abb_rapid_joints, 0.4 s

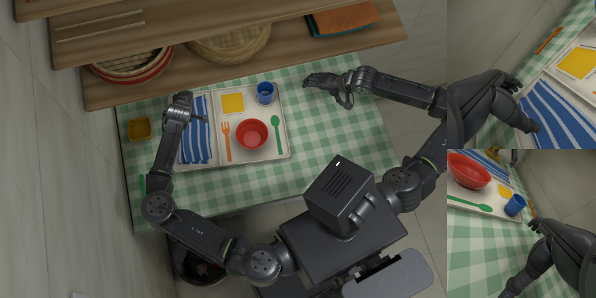R joints 64 75 -65 120 76 -53 14, 485 -251 866, 4 4 -100, 84 53 6, 81, tips 13 -30 91, 18 108 91, 3 108 93, -11 109 90, -25 102 74. L joints 87 39 -91 79 76 -46 18, 665 158 858, 8 -3 -100, -89 45 -8, 72, tips 13 3 104, 18 -82 106, 3 -81 105, -11 -82 102, -23 -82 89. Torso joints 601. Base. Camera -53 299 2277, 35 -11 -93, -46 -89 -6
T_ROB_R: MoveAbsJ [63.5,75.0,-64.6,120.3,75.5,-53.5,14.0], vmax, fine, tool0;
T_ROB_R: g_MoveTo 80.6;
T_ROB_R: Set_thumb [12.6,-29.5,90.6];
T_ROB_R: Set_index [17.8,107.7,91.0];
T_ROB_R: Set_middle [3.2,108.5,92.8];
T_ROB_R: Set_ring [-10.8,109.0,89.9];
T_ROB_R: Set_little [-24.8,102.0,73.7];
T_ROB_L: MoveAbsJ [86.8,39.3,-91.1,78.9,75.9,-45.9,17.8], vmax, fine, tool0;
T_ROB_L: g_MoveTo 72.4;
T_ROB_L: Set_thumb [13.0,3.5,104.4];
T_ROB_L: Set_index [17.7,-81.6,105.5];
T_ROB_L: Set_middle [3.0,-81.4,105.4];
T_ROB_L: Set_ring [-10.7,-81.6,102.2];
T_ROB_L: Set_little [-23.1,-81.8,89.0];
Set_torso [600.5];
Set_base [0.0,0.0,0.0];

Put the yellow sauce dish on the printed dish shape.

T_ROB_R: MoveAbsJ [63.6,75.0,-64.6,120.2,75.6,-53.7,14.0], vmax, fine, tool0;
T_ROB_R: Set_thumb [11.9,-29.4,90.3];
T_ROB_R: Set_index [17.9,108.1,91.5];
T_ROB_R: Set_middle [3.2,108.5,92.4];
T_ROB_R: Set_ring [-10.7,109.0,90.0];
T_ROB_R: Set_little [-25.4,103.8,71.1];
T_ROB_L: MoveAbsJ [83.7,45.8,-88.9,66.2,85.8,-42.2,1.8], vmax, fine, tool0;
T_ROB_L: g_MoveTo 72.1;
T_ROB_L: Set_thumb [13.0,4.1,104.5];
T_ROB_L: Set_index [17.6,-81.3,105.5];
T_ROB_L: Set_middle [3.0,-81.6,105.4];
T_ROB_L: Set_ring [-10.6,-81.6,102.1];
T_ROB_L: Set_little [-23.1,-82.0,89.0];
Set_torso [599.5];
